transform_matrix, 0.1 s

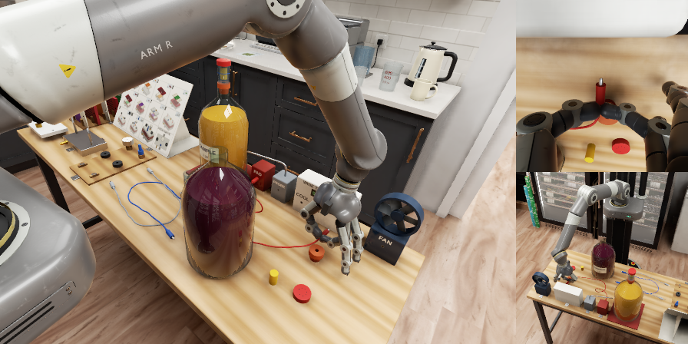R 614 -252 45, -9 10 -99, -20 -98 -8, 0, tips 0 -14 158, 30 95 176, 0 7 160, -30 95 176. Base. Camera 53 -359 610, 72 40 -56, 52 -85 6
matrix: 0.975 -0.203 -0.087 0.614 -0.194 -0.976 0.101 -0.252 -0.105 -0.082 -0.991 0.045; gripper: 0.000; thumb: 0.000 -0.014 0.158; index: 0.030 0.095 0.176; middle: 0.000 0.007 0.160; ring: -0.030 0.095 0.176
base: 0.000 0.000 0.000

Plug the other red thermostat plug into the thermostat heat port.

matrix: 0.977 -0.196 -0.086 0.619 -0.188 -0.977 0.096 -0.254 -0.103 -0.078 -0.992 0.042; thumb: 0.000 -0.006 0.154; index: 0.030 0.094 0.177; middle: 0.000 -0.005 0.153; ring: -0.030 0.094 0.176
